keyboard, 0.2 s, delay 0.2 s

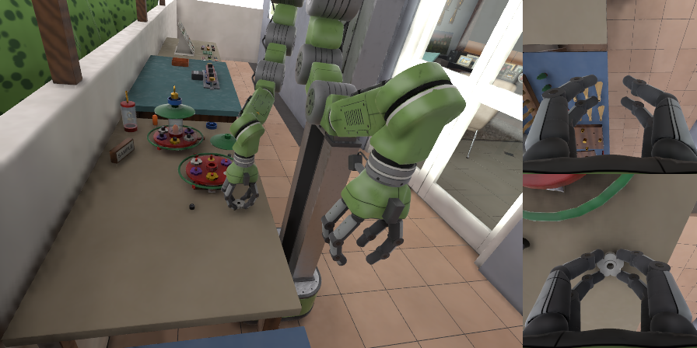R 5 577 712, 0 100 0, 95 0 30, 17, tips 19 -15 146, 18 17 146, -18 17 146, -18 -16 146. L 200 342 331, 0 100 0, 99 0 15, 36, tips 18 26 146, 18 -26 146, -18 -26 146, -18 26 146. Base. Camera 611, 7 54 84, 99 -13 0

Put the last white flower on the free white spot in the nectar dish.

R> a1 r10 w4 q2 x14
